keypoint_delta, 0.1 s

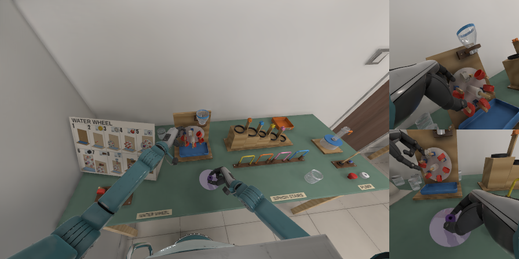R 82 640 280, -70 70 14, 20 0 98, 11, tips 17 27 124, 15 61 126, 7 45 63. L -58 512 442, 49 71 51, -6 61 -79, 37, tips 15 -11 125, 15 -82 126, 7 -44 74. Base. Head -6 46. Camera 1446, 0 72 69, 100 0 0

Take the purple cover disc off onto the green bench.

R499509500503500512499500489t501517495i503482494m500500500 L500500501500503496500497503t500500500i500499500m500500499 B500500500
